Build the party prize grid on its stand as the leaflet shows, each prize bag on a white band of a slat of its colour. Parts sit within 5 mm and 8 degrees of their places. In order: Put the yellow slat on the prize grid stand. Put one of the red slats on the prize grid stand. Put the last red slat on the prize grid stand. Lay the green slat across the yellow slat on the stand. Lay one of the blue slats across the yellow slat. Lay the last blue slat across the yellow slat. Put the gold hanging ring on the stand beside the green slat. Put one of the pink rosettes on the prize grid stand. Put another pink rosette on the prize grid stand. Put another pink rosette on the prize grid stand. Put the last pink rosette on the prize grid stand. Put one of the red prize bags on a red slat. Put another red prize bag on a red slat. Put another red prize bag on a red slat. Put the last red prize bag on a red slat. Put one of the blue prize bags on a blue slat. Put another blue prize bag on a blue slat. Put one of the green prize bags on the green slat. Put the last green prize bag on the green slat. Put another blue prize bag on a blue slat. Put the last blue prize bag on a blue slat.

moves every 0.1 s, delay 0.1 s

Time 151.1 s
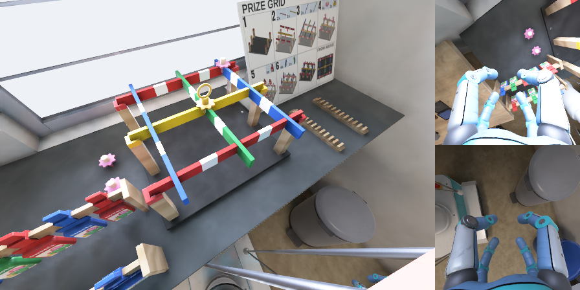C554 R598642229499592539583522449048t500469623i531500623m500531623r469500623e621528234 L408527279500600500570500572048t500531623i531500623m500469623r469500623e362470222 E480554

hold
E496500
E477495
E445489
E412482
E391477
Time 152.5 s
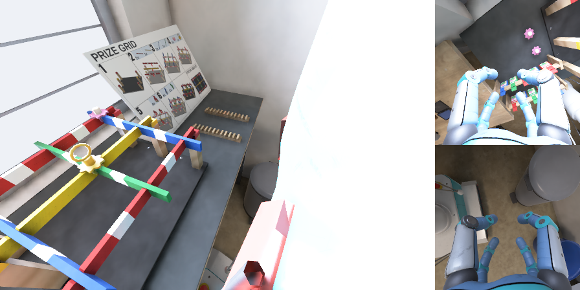C546 R578645288475592530597522511048t500469623i531500623m500531623r469500623e593531306 L397530211500600500511500599048t500531623i531500623m500469623r469500623e396473138 E442546

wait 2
B497500504
B491500512
R501499499500500501500 B484500524
R501499499 B476500536
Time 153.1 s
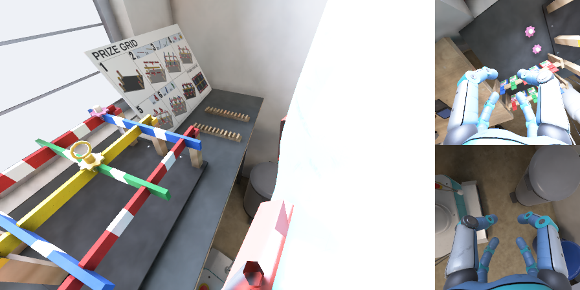C546 R578645288476592530597522511048t500469623i531500623m500531623r469500623e593531305 L397530211500600500511500599048t500531623i531500623m500469623r469500623e395473139 E442546

L503498498 B469500546
L501499498 B463501557
B458500568
R500499501 B452500579
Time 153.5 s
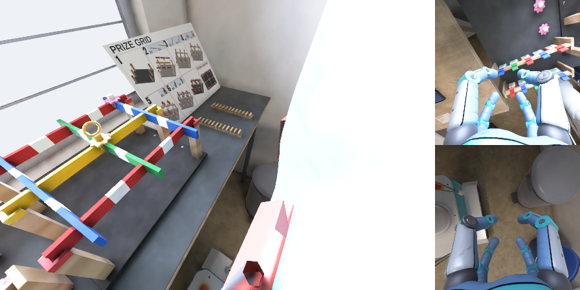C546 R578645288475592530597523511048t500469623i531500623m500531623r469500623e593531306 L397530210500600500511500599048t500531623i531500623m500469623r469500623e392473141 E442546

L501498499 B448500586
B446501593
R498499500500499500500 L500499499 B444500603
B443498608
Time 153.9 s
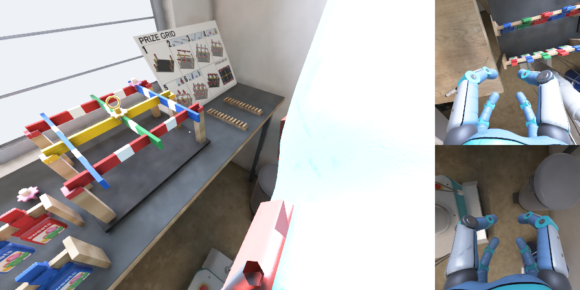C546 R577645288475592530597523511048t500469623i531500623m500531623r469500623e593531306 L397530210500600500511500599048t500531623i531500623m500469623r469500623e391473143 E442546

B443499607
B445500603
B447499602
R500499501 B450499597
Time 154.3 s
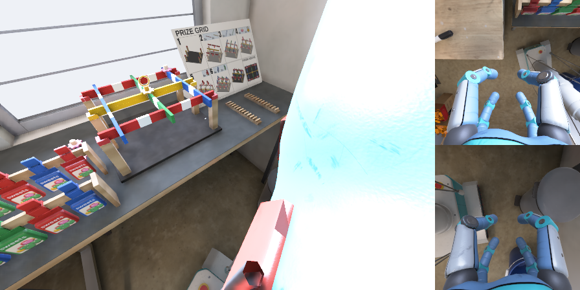C546 R577645288475592530597523512048t500469623i531500623m500531623r469500623e593531306 L397530210500600500511500599048t500531623i531500623m500469623r469500623e391473143 E442546

B454499589
B460500581
R499499500 B466499572
B472499560
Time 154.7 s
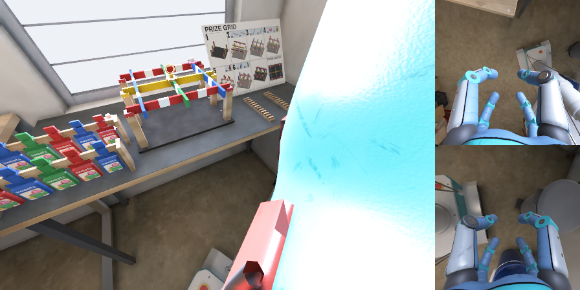C546 R577645289475592530597523512048t500469623i531500623m500531623r469500623e593531306 L397530210500600500511500599048t500531623i531500623m500469623r469500623e393473141 E442546

L500499502 B479499549
R500499500 L500499502 B487499536
B494499520
R500499500500501500500 L499499502 B496499504
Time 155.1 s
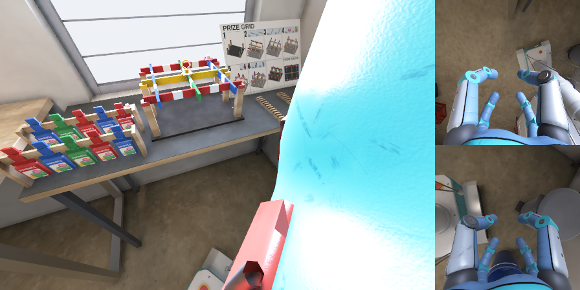C546 R577645289474592530597523512048t500469623i531500623m500531623r469500623e593531306 L397530210500600500511500599048t500531623i531500623m500469623r469500623e395473139 E442546

R501499500 L499499503 B494499489
B491499475
R502499498 B488499462
L501499500 B486498453
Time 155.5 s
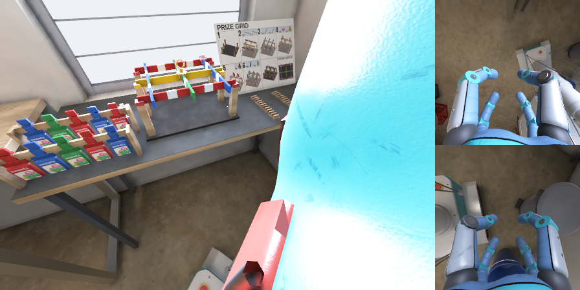C546 R577645288475592530597523511048t500469623i531500623m500531623r469500623e591531308 L397530211500600500511500599048t500531623i531500623m500469623r469500623e396473138 E442546

B483498443
R500499500 L500499501 B480498434
B478497428
R501499499 B476496420
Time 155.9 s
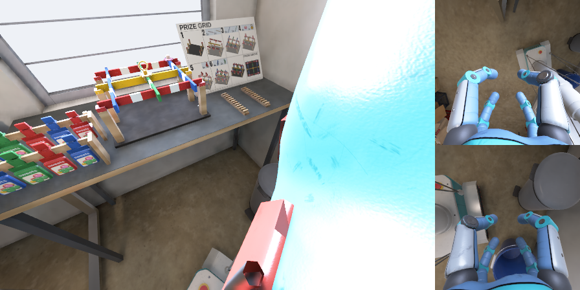C546 R578645288475592530597523511048t500469623i531500623m500531623r469500623e590531308 L397530211500600500511500599048t500531623i531500623m500469623r469500623e396473137 E442546

L500499501 B475496410
B474496401
L500499500 B474495396
B474495393
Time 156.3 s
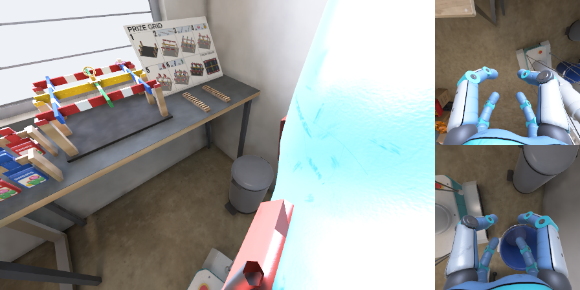C546 R578645288475592530597523511048t500469623i531500623m500531623r469500623e589531309 L397530211500600500511500599048t500531623i531500623m500469623r469500623e396473137 E442546

L500499501500501500500 B474495392
B475494395
B476493402
B478492409
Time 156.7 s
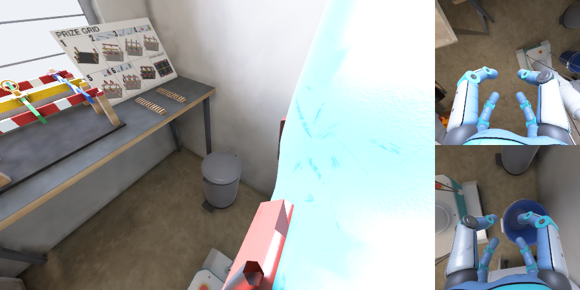C546 R578645288475592530597523511048t500469623i531500623m500531623r469500623e590531308 L397530211500600500512500599048t500531623i531500623m500469623r469500623e396473137 E442546

B480492417
B483491428
B487490440
R500499501 L499499499 B491490453
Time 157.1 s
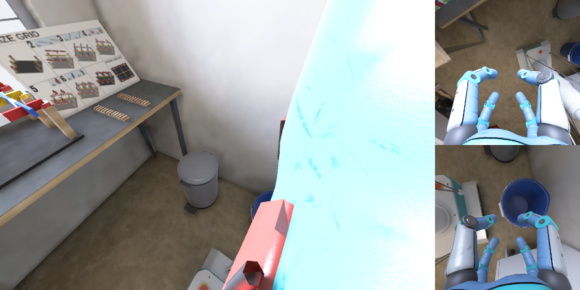C546 R578645288475592530597523511048t500469623i531500623m500531623r469500623e591531308 L397530211500600500512500599048t500531623i531500623m500469623r469500623e396473137 E442546

R499499501 L499499499500499500500 B494489469
hold
hold
R500499500 L500499499
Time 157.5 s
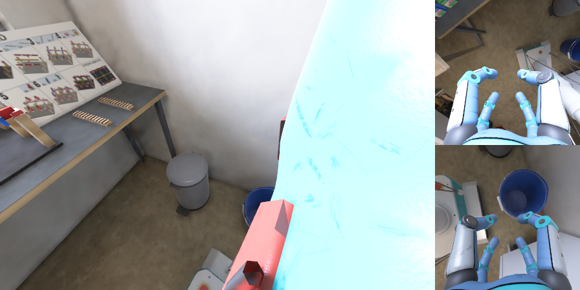C546 R578645288475592530597523511048t500469623i531500623m500531623r469500623e593531306 L397530211500600500511500599048t500531623i531500623m500469623r469500623e396473138 E442546

hold
R500499500
hold
hold
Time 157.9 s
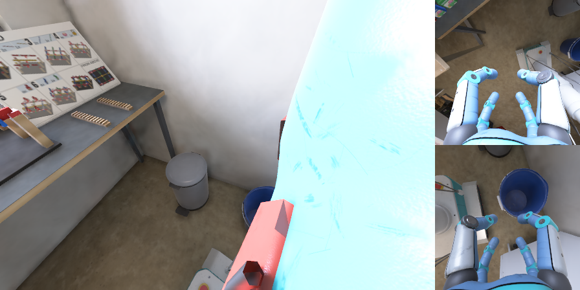C546 R577645288475592530597523511048t500469623i531500623m500531623r469500623e593531306 L397530211500600500511500599048t500531623i531500623m500469623r469500623e396473138 E442546

hold
hold
B500500500
B504500501
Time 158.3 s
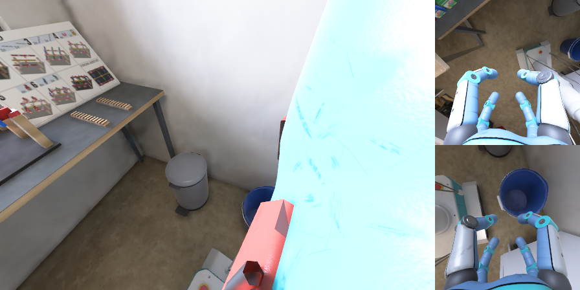C546 R577645288475592530597523511048t500469623i531500623m500531623r469500623e593531306 L397530211500600500511500599048t500531623i531500623m500469623r469500623e396473138 E442546

B514500502
B525500507
B534501514
B541502517
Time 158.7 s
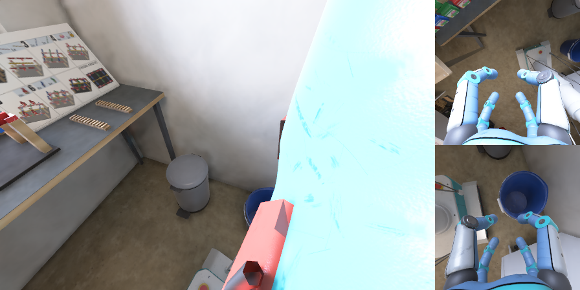C546 R577645288475592530597523511048t500469623i531500623m500531623r469500623e594531305 L397530211499600500511500599048t500531623i531500623m500469623r469500623e397473137 E442546

B548502519
B555503517
B561504517
B565504516
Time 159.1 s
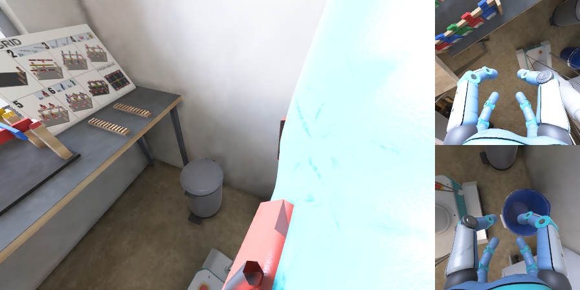C546 R577645288474592530597523511048t500469623i531500623m500531623r469500623e595531304 L397530211499600500511500599048t500531623i531500623m500469623r469500623e397473137 E442546

B568503513
B569503511
B568504510
B566504508
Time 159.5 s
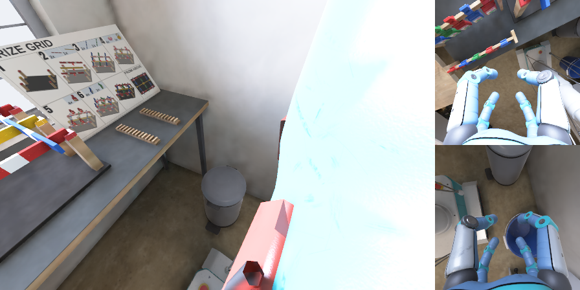C546 R578645288475592530597523511048t500469623i531500623m500531623r469500623e596531303 L397530211500600500511500599048t500531623i531500623m500469623r469500623e398473137 E442546

B562504503
B557504500
B551504499
B543504496
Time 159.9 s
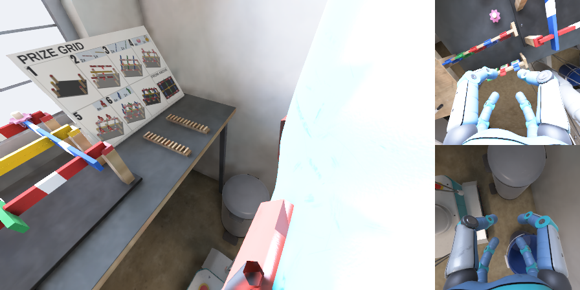C546 R578645288475592530597523511048t500469623i531500623m500531623r469500623e596531304 L397530211500600500511500599048t500531623i531500623m500469623r469500623e398473137 E442546

B534504492
B525504488
B516504486
hold
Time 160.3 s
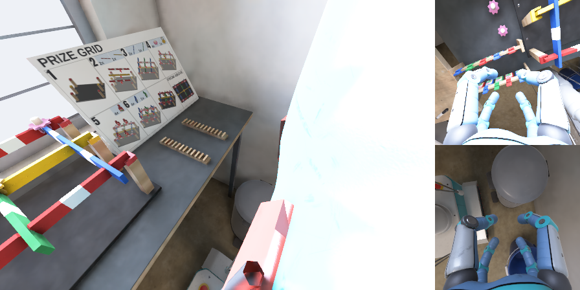C546 R578645288475592530597523511048t500469623i531500623m500531623r469500623e594531305 L397530211500600500511500599048t500531623i531500623m500469623r469500623e397473137 E442546

hold
hold
hold
hold
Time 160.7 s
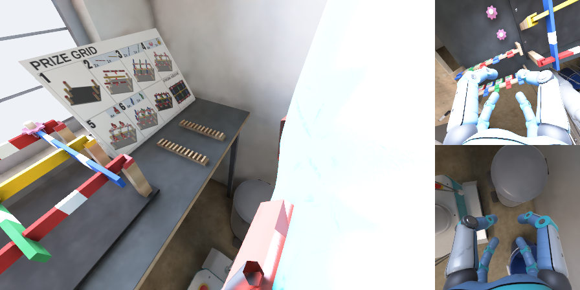C546 R577645288475592530597523511048t500469623i531500623m500531623r469500623e592531306 L397530211500600500511500599048t500531623i531500623m500469623r469500623e395473138 E442546

hold
hold
B500500500
B500500503
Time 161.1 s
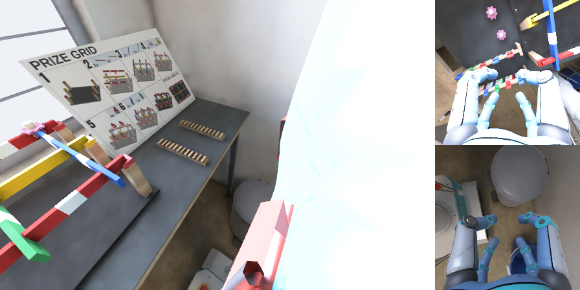C546 R577645288475592530597523511048t500469623i531500623m500531623r469500623e593531306 L397530211500600500511500599048t500531623i531500623m500469623r469500623e396473138 E442546

B499500512
B499500526
R500499500 B498500542
L501499498 B498501553
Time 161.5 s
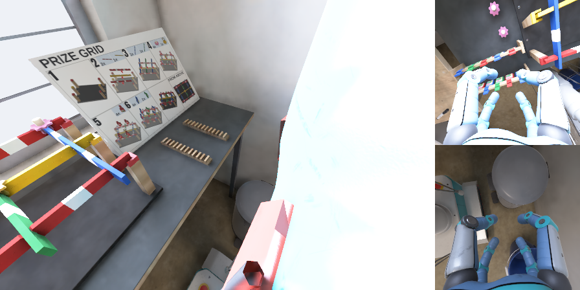C546 R577645288475592530597523511048t500469623i531500623m500531623r469500623e594531305 L397530211500600500511500599048t500531623i531500623m500469623r469500623e394473140 E442546

B497502563
R499499501 B497502570
B497503576
L500499499 B497504579
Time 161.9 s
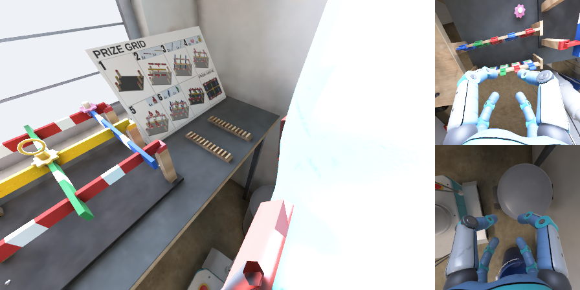C546 R577645288475592530597523511048t500469623i531500623m500531623r469500623e595531304 L397530210500600500511500599048t500531623i531500623m500469623r469500623e393473141 E442546

R499499499 B496505581
B496506582
B497508579
B497509573
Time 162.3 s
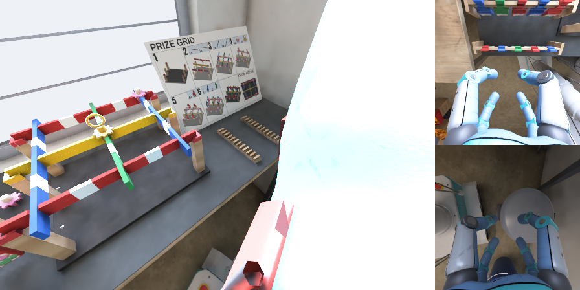C546 R577645288475592530597523511048t500469623i531500623m500531623r469500623e594531304 L397530210500600500511500599048t500531623i531500623m500469623r469500623e393473141 E442546

B498509567
B499511559
B500512547
L499499501 B500512534
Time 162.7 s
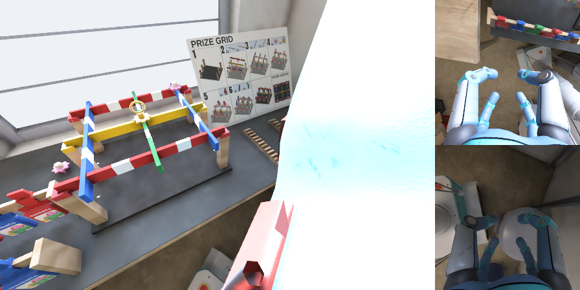C546 R577645288475592530597523511048t500469623i531500623m500531623r469500623e593531305 L397530210500600500511500599048t500531623i531500623m500469623r469500623e394473139 E442546

B501513522
R501499499
R501499500 L500499502
L500499501
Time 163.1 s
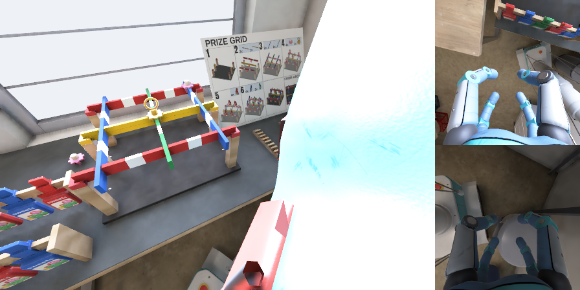C546 R577645288475592530597523511048t500469623i531500623m500531623r469500623e593531306 L397530210500600500511500599048t500531623i531500623m500469623r469500623e396473138 E442546

R501499500
hold
hold
B499500501
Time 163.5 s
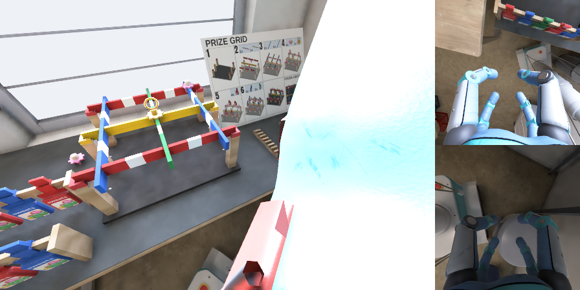C546 R577645288475592530597523511048t500469623i531500623m500531623r469500623e593531306 L397530211500600500511500599048t500531623i531500623m500469623r469500623e396473138 E442546

B492500509
B480500524
B469499540
L504497497 B467498553
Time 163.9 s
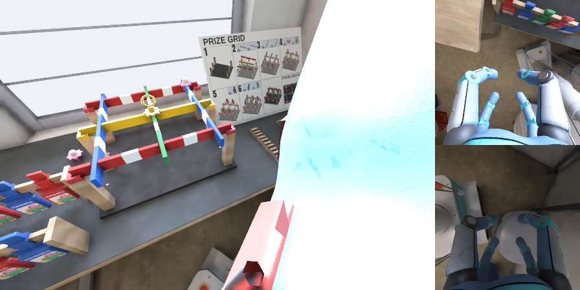C546 R578645288475592530597523511048t500469623i531500623m500531623r469500623e593531305 L397530211500600500511500599048t500531623i531500623m500469623r469500623e394473140 E442546

B476500546
R497499501 B488500529
B487498500
R500499501 B475498474
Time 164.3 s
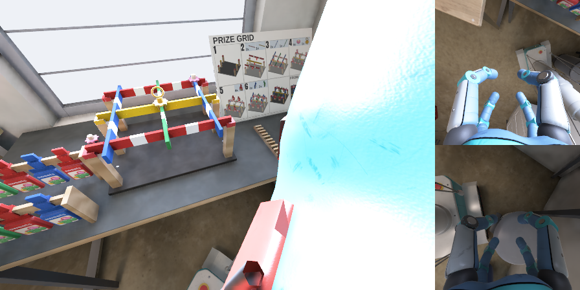C546 R577645288475592530597523511048t500469623i531500623m500531623r469500623e592531307 L397530211500600500511500599048t500531623i531500623m500469623r469500623e396473138 E442546

R505499498 L505496499 B466498460
L506496497 B466496460
B476495464
hold
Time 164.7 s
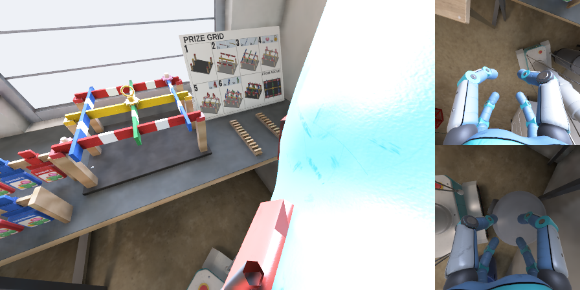C546 R577645289474592531597523511048t500469623i531500623m500531623r469500623e589531309 L397530211499600500511500599048t500531623i531500623m500469623r469500623e394473138 E442546

R497499502 L496501502
L497500498
hold
hold
